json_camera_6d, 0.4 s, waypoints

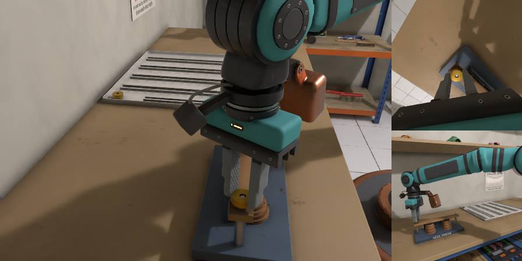R 62 80 474, 0 88 48, -74 -33 58, 27. Camera 1213, 1 -87 -48
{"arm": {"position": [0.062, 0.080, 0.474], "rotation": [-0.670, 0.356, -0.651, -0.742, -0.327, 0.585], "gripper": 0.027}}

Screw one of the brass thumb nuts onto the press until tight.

{"arm": {"position": [0.061, 0.080, 0.475], "rotation": [-0.430, 0.436, -0.790, -0.903, -0.211, 0.375], "gripper": 0.037}}
